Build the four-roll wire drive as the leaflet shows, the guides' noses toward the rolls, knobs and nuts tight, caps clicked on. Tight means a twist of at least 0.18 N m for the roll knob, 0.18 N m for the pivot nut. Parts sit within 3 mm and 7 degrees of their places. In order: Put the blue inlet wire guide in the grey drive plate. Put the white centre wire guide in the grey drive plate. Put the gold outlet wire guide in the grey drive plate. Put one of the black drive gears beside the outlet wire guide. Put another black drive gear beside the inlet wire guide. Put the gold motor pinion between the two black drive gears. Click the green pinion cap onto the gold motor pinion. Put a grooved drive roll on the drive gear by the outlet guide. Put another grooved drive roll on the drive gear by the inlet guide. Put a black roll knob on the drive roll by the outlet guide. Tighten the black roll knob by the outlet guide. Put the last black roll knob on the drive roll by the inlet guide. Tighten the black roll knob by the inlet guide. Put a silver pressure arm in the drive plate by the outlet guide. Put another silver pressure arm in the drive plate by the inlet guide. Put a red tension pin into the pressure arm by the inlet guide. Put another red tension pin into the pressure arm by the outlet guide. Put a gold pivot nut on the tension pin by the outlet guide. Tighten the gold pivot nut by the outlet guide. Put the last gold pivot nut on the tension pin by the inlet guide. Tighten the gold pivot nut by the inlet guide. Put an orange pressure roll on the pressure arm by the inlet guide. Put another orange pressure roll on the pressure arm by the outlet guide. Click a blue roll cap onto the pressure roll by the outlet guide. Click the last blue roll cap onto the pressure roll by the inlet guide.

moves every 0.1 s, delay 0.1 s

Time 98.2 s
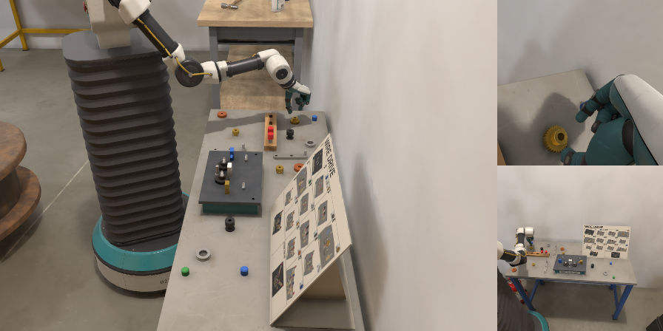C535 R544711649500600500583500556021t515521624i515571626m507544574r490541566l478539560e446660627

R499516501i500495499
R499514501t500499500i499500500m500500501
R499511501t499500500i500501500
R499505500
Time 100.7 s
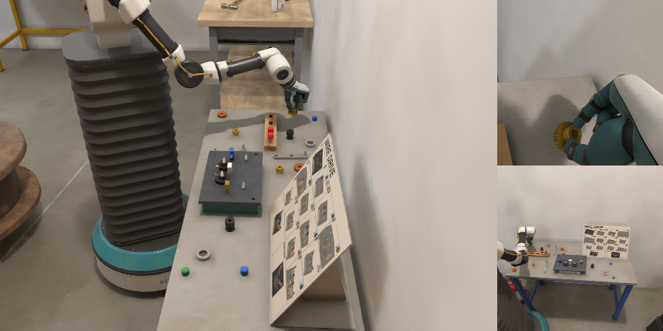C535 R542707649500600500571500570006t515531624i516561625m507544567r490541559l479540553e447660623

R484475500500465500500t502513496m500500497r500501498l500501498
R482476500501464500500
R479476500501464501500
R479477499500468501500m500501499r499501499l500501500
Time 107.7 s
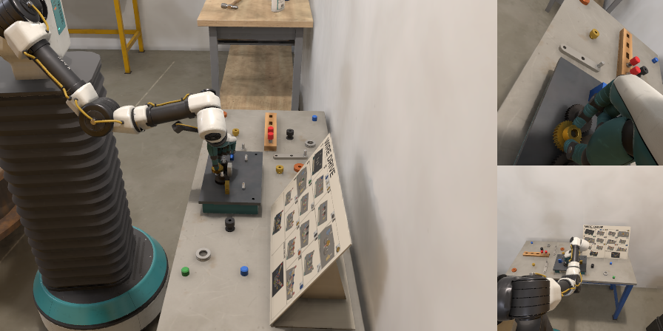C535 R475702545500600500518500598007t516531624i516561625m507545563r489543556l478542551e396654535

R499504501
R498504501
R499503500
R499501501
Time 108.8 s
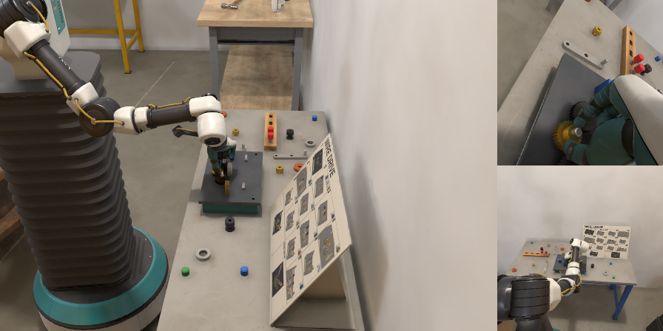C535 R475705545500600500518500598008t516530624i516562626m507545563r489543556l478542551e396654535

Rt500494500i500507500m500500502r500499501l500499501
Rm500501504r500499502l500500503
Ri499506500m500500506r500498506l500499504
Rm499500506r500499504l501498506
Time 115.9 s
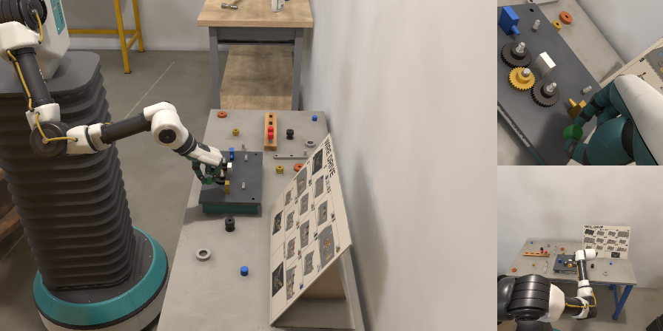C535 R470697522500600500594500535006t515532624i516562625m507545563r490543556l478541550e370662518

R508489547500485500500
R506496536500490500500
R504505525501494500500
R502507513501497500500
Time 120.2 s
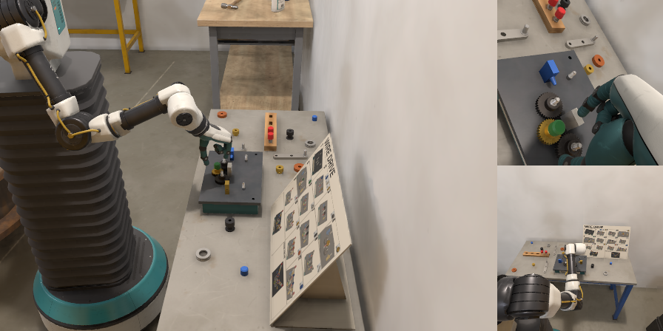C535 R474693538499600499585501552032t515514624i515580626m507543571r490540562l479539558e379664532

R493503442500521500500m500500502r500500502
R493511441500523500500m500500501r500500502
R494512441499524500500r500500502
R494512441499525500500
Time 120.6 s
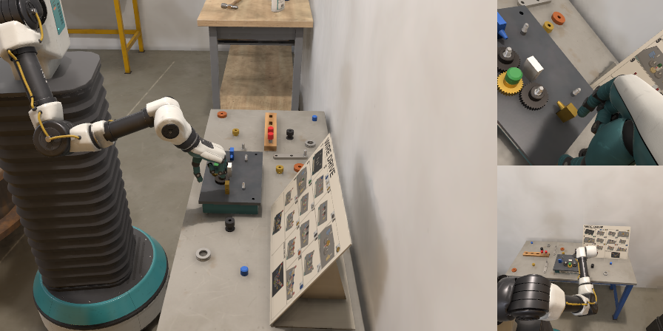C535 R471694514499600500597501525032t515514624i515580626m506543574r490540565l478539559e372659516

R494511441499525499500
R494512441499524499500
R494512441499523500500
R494512445499520500500
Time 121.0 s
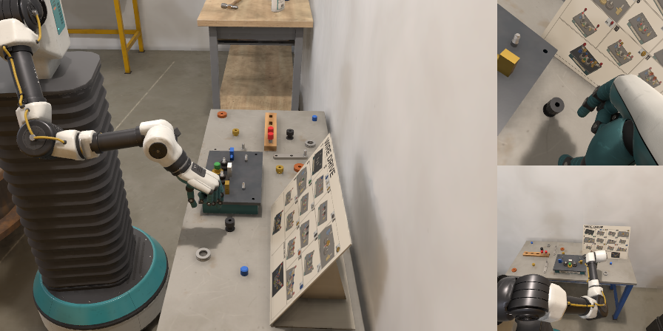C535 R469700490499600500600501491032t515514624i515580626m506543574r490540566l478539559e366655506

R495513451499517500500
R496515464499511499500
R498515478499506499500
R498510490
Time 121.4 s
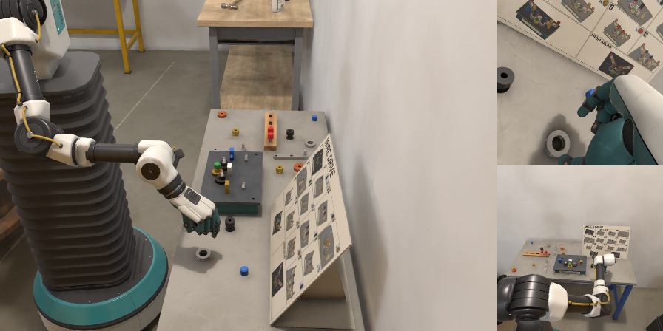C535 R467706472499600500596501471032t515514624i515580626m506543574r490540566l478539559e367651502

hold
hold
hold
R500507501
R500516501500501500500
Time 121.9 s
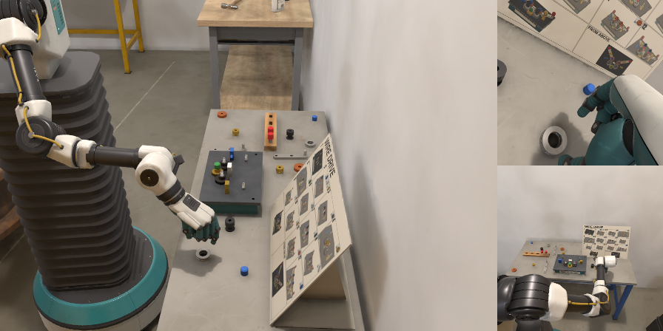C535 R467708470499600499595500470032t515514624i515580626m506543574r490540566l478539559e368652503

R500523502
R500525502
R499523501
R499518501500500499500
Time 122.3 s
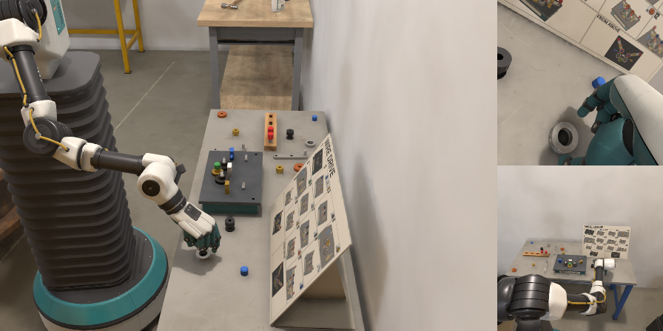C535 R467717470499600500595501469032t515514624i515580626m506543574r490540566l478539559e371654507

R499509501
hold
hold
R499499501t500505500i500495500
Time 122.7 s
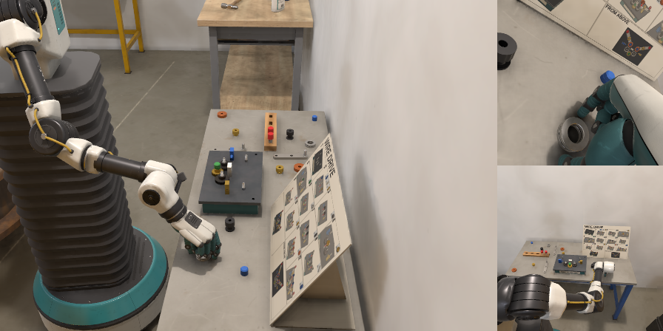C535 R467722470500600500595500469032t515514624i515579626m506543574r490540566l478539559e373655509

hold
Rt500505500i500495500
Rt500504500i500494500
Rt499504500i500494500
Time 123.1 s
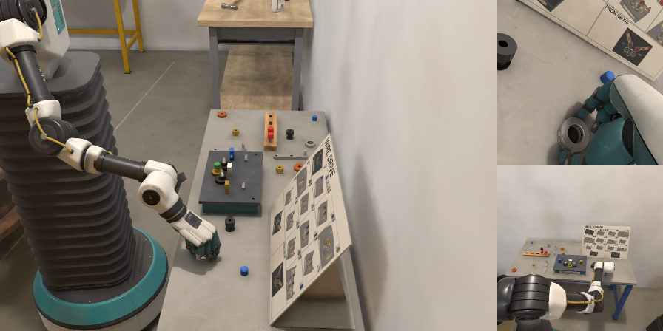C535 R467722470500600500595500469026t515519624i515576626m506543574r490540566l478539559e372655509

Rt499504500i500493500
Rt500504500i500493500
Rt501502500i501495499
Rt501507499i501490498m500500498r500500498l501500499
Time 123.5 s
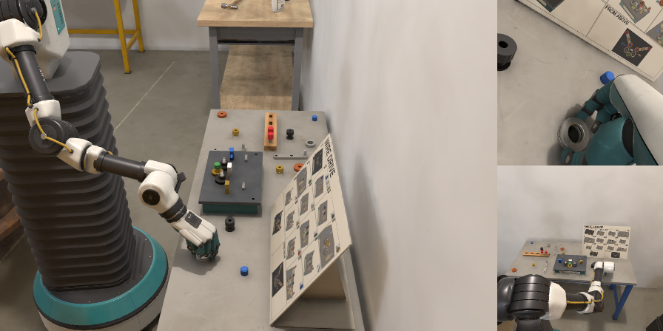C535 R468721470500600500595499469022t515521625i515573626m506543574r490540566l478539559e372655509

Rt501512497i502486496m500500497r500500497l501500497
R499498501t501513497m500500497r500500497
R499487502t501514497i502486497m500500497r500500497l501500497
R500474506m500500497r500500497
R502461517500498500500i501486497m500500497r500500497l500500498
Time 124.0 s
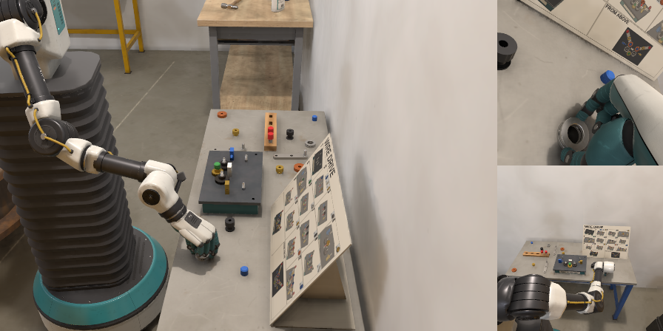C535 R467721470500600500595500469020t515522624i515571625m506543570r490540562l479540556e372655509

R504458530500496500500
R506463543500495500500m500500497r500501497l500500498
R507472551500494500500
R508479557501493501500m500500497r500501498l500501498
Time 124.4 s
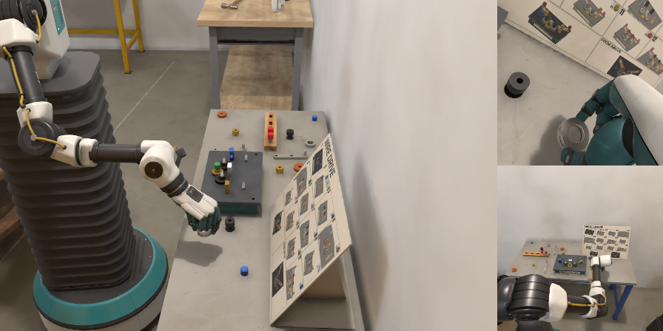C535 R469706480500600500596500473020t515522624i515571625m506543567r490540559l479540554e367655506

R509481557500493501500
R509481558500492500500
R509482558500492500500m500501499r500501499l500501499
R509482557501493500500
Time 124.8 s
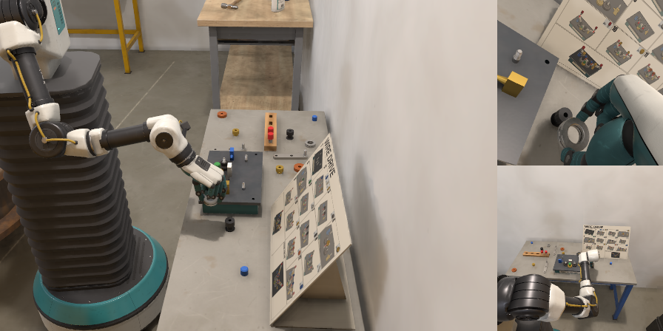C535 R472699503500600500598500482020t515522624i515571625m506543564r490541557l478541552e369661517

R509483557501493500500
R508488553500494500500m500501499r499501499
R507495548500495500500
R504505534500497500500
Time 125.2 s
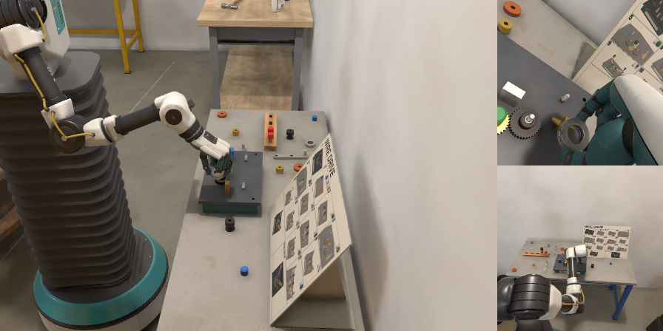C535 R476693523500600500600500491021t515522624i515571625m506544563r490542556l478541551e375666533

R502512520
R500511509
hold
hold
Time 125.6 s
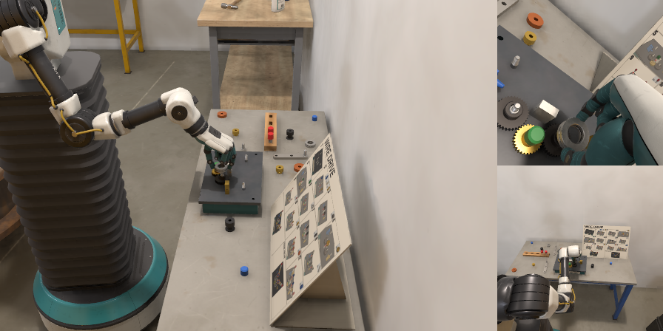C535 R478697535500600500600500494021t515522624i515571625m506545562r490542556l478541551e377667543

hold
hold
R499500501
R499502501
R499504501
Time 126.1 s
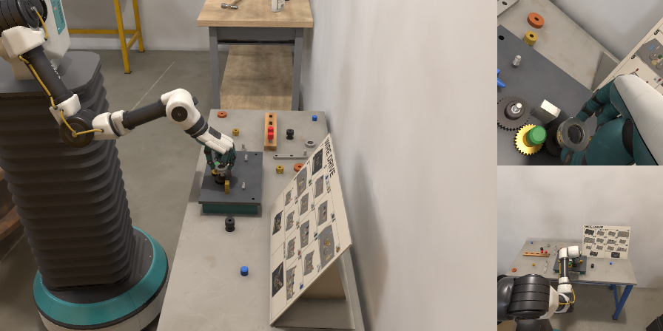C535 R478697535500600500600500494021t515522624i515571625m506545562r490542556l478541551e377667543

R499504501
R499504501t500514497r500501500
R499504501
R499504501
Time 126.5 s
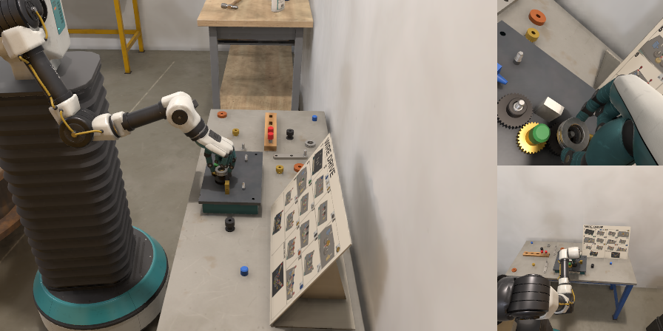C535 R478700535500600500600500494021t515522624i515571625m506545562r490543556l478541551e376668543

R500504501
R500504501
R499504501
R499504501
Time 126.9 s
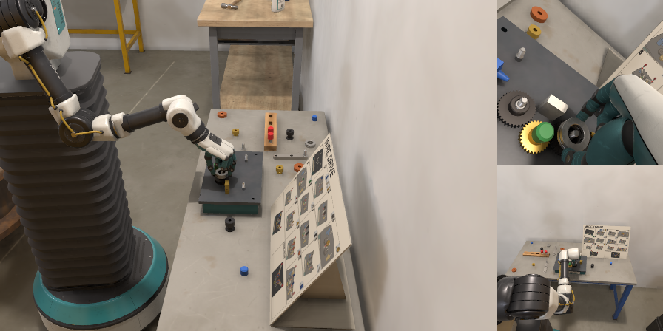C535 R478702535500600500600500494021t514522624i515571625m506545562r490543556l478541551e376668544

R499504501
R499504501
R499504501
R499502501
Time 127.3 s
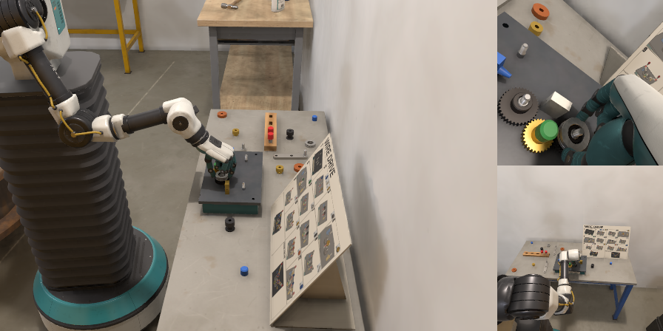C535 R478705535500600500600500494021t514522624i515571625m506545562r490543556l478541551e375668544

R499500501
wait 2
Rt500508499i501492499
Rt500501500i500499500
Rt500498500i500502500
Rt500496500i500504500
Rt500492500i500507500m500499502r500499502l500500501
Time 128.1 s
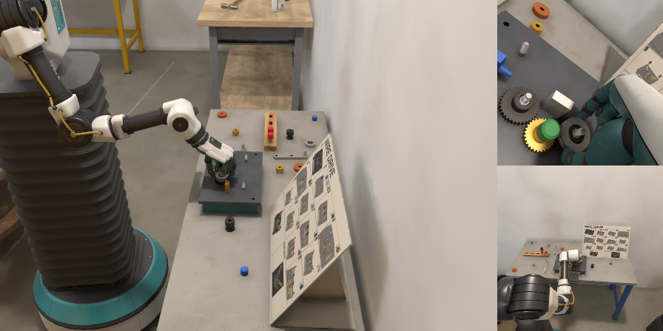C535 R478705535500600500600500494023t514521625i514573626m506545562r490543556l478541551e375668544

Rt501494500m500499506r500497503
Rm500498507r500497504l501498505
Ri501501500m500499507r500499506l501499503
Rm500500505l501498504
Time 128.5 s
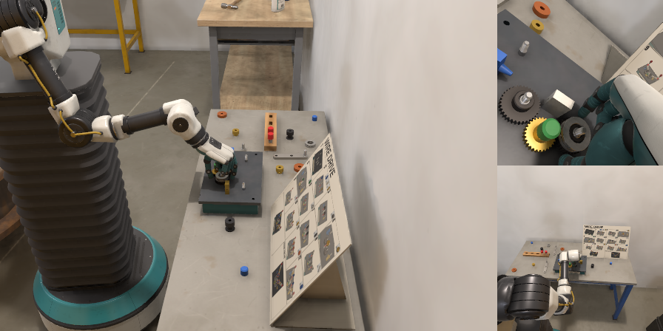C535 R478705535500600500600500494032t515514624i514579626m506544568r490540559l478541553e375668544

Rm500501504r500500502l501498503
R500493500r500500502l501499503
R501483500500499500500m500500501r500500502l500500502
R506475499r500500502
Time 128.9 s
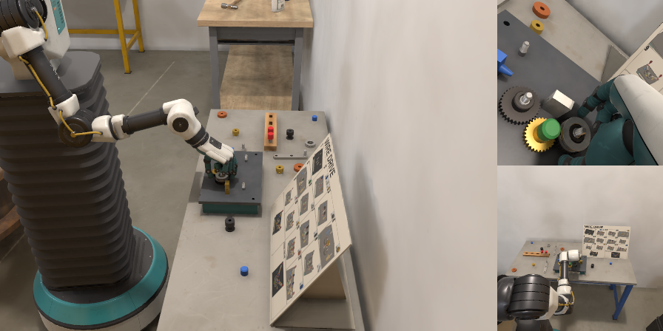C535 R478705535500600500600500494033t515514624i515579626m506544574r490540564l479538558e375668544

R514472497
R519475496
R520481496
R515488497
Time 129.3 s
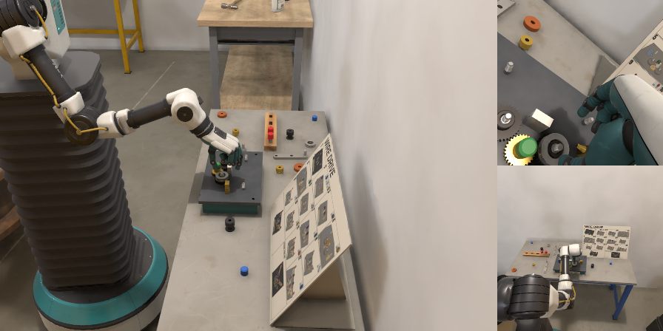C535 R483695534500600500600500495033t515514624i515579626m506544574r490540566l478539559e382665543

R508493499
hold
hold
R498499501
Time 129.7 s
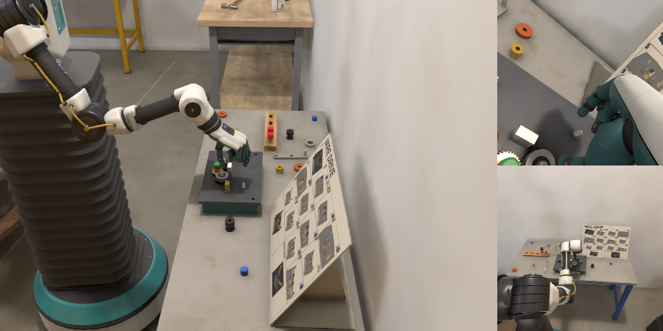C535 R487692533500600500600500495033t515514624i515579626m506544574r490540566l478539559e386663543

hold
hold
R498499501
R498499501
hold
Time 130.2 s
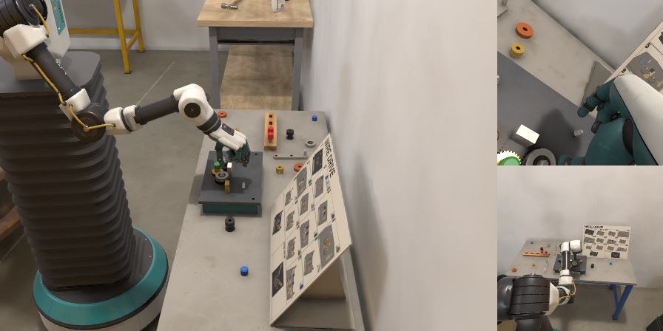C535 R487693533500600500600500495033t515514624i515579626m506544574r490540566l478539559e386663543

hold
B501501501
B507503505
B515507510
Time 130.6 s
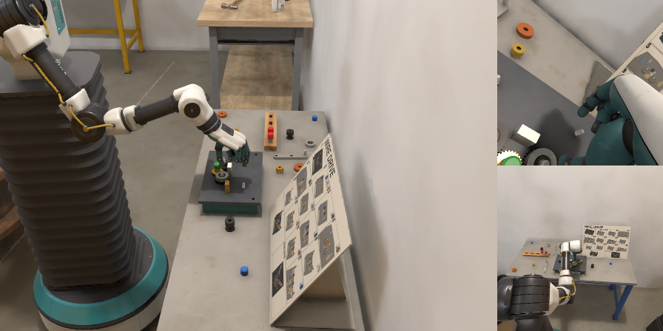C535 R487693533500600500600500495033t515514624i515579626m506544574r490540566l478539559e386663543

B523512515
B529516520
B535519525
B540522527
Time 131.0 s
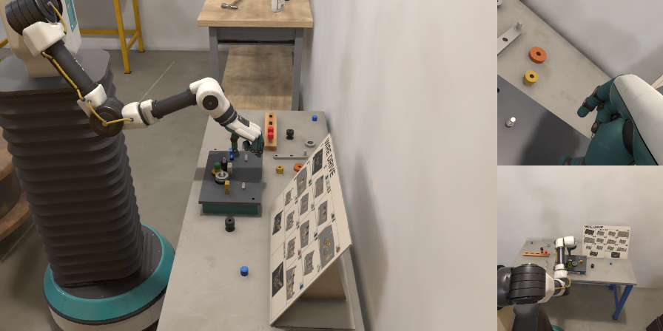C535 R498693545500600500600500500033t515514624i515579626m506544574r490540566l478539559e397663551

B544524530
B544524531
B544524531
B542523529
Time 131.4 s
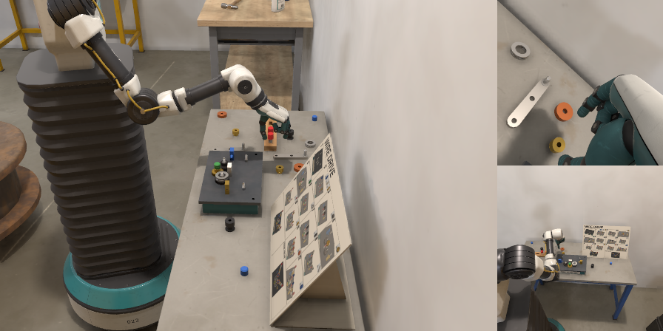C535 R520693572500600500600500509033t515514624i515579626m506544574r490540566l478539559e418663568

B540522528
B535519525
B529516520
B523512515
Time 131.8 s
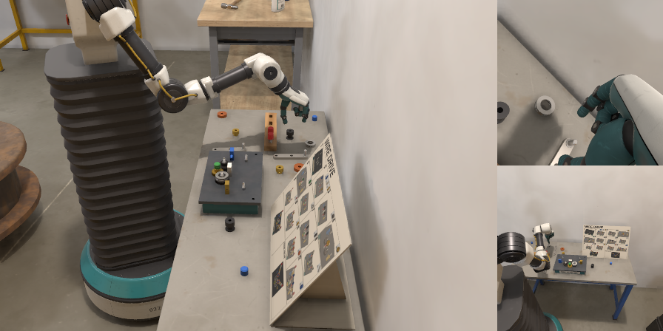C535 R540693601500600500598500518033t515514624i515579626m506544574r490540566l479539559e437663585

B515507510
B507503505
hold
hold
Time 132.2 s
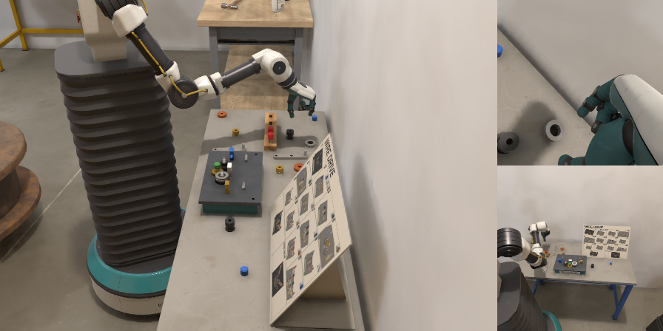C535 R545693609500600500598500520033t515514624i515579626m506544574r490540566l479539559e444663592

hold
hold
hold
hold
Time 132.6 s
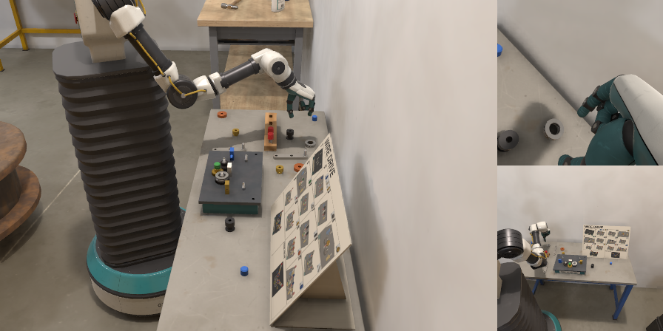C535 R544693608500600500598500520033t515514624i515579626m506544574r490540566l479539559e444663593

hold
hold
R505506499
R513515499
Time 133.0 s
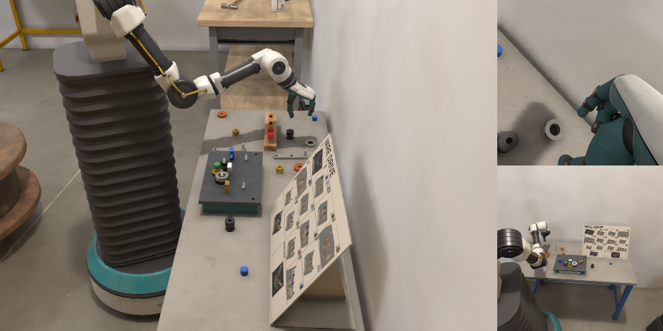C535 R545693609500600500598500520033t515514624i515579626m506544574r490540566l479539559e444663593

R520524499
R522527499500499499500
R516526499
R509521499
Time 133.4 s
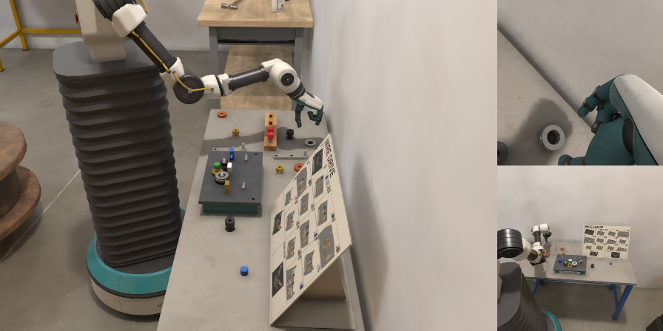C535 R552702608500600500598500521033t515514624i515579626m506544574r490540566l479539559e449660595

R503511500
hold
R499498501
hold
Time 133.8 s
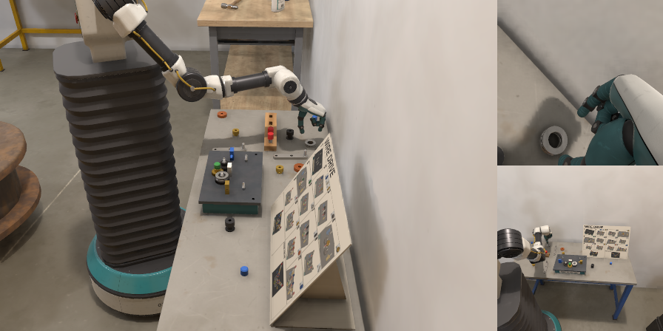C535 R555708607500600500598500521033t515514624i515579626m506544574r490540566l479539559e451658596

hold
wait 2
R499497501
hold
hold
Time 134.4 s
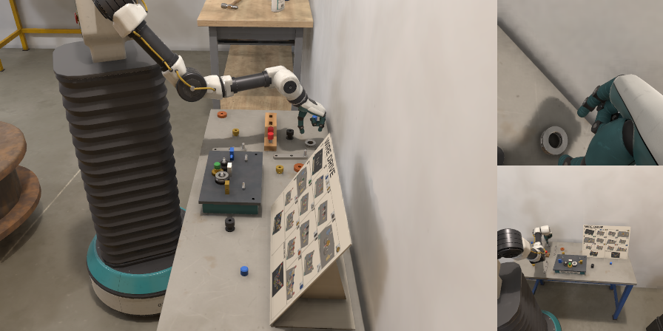C535 R555708608500600500598500521033t515514624i515579626m506544574r490540566l479539559e451658596

R499506501
R499515501
R499523501499500501500
R499525501
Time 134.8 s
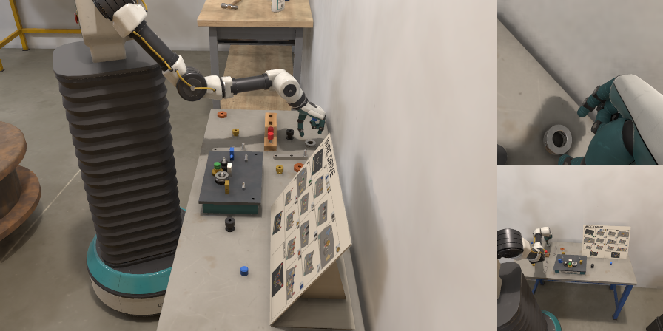C535 R555712608500600500598500521033t515514624i515579626m506544574r490540566l479539559e451658596

R499522501
R498518500
R499508500
R498502500
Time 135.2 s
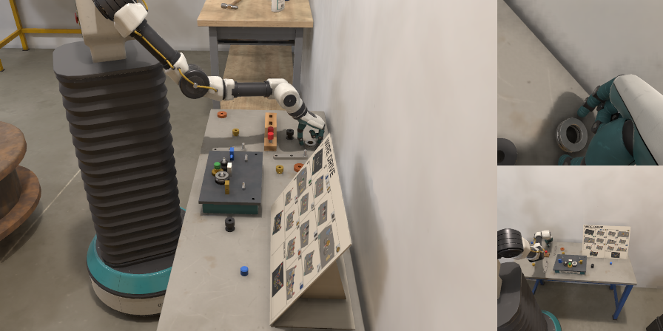C535 R555721608499600499598501521033t515514624i515579626m506544574r490540566l479539559e453657598

hold
hold
hold
Rt500505500i500495500
hold
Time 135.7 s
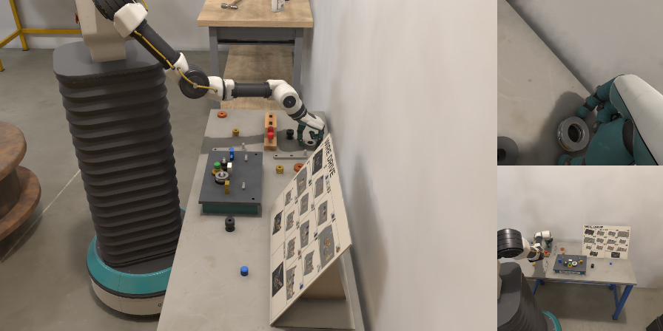C535 R555721608500600499598501521033t515514624i515580626m506544574r490540566l479539559e453657598

Rt500505500i500495500
Rt500504500i500494500
Rt500504500i500494500
Rt500504500i500494500
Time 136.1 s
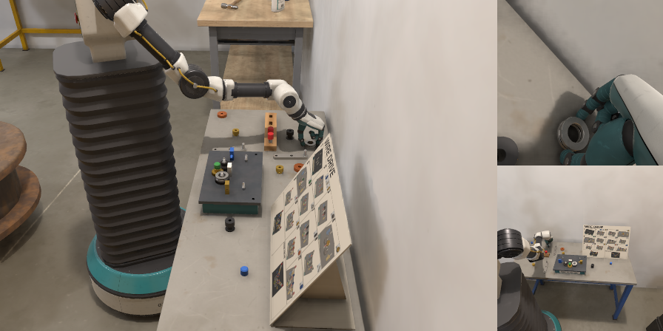C535 R555721608500600499598500521024t515520625i515574626m506544574r490540566l479539559e453657598

Rt500500499i500498500
Rt500505499i500493499
Rt500510498i501489497m500500497r500500497l501501498
Rt501513498i502486497
R496492501m500500497r500500497l501501497
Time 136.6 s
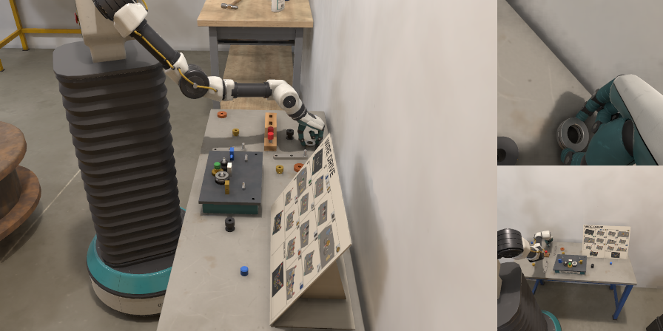C535 R555721608500600499598500521021t515521624i515571626m506543573r490540565l479539559e453657598

R492481501501499499500t501514497m500500497r500500497
R483470502501496499500i501487497m500500497l500500498
R469467503500491500500m500500497r500500497l500500498
R457466505500487500500
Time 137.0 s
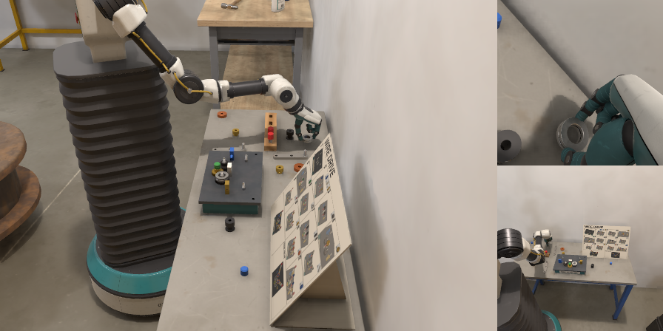C535 R550714608500600500597500524020t515522624i515571625m506544568r490540561l479540555e449660596

R450466505500484500500t501513498m500500497r500501497l500501498
R449465505500482500500
R451467505500482501500m500500497r500501498l500501498
R456470506500485501500
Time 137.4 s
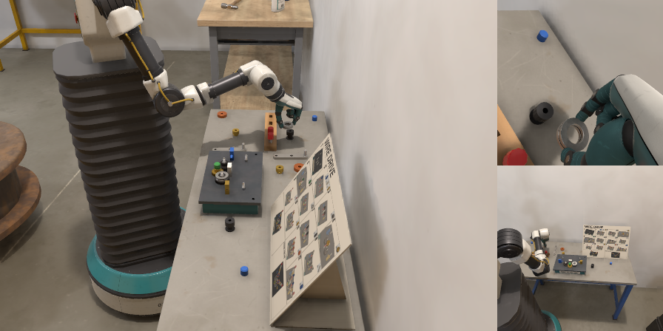C535 R531701610501600500589499545021t515522624i515571625m506544565r490541558l478541553e434668587

R465476505501489501500
R475483504501493501500t501513497m500501499r500501499l500501499
R486491502
hold
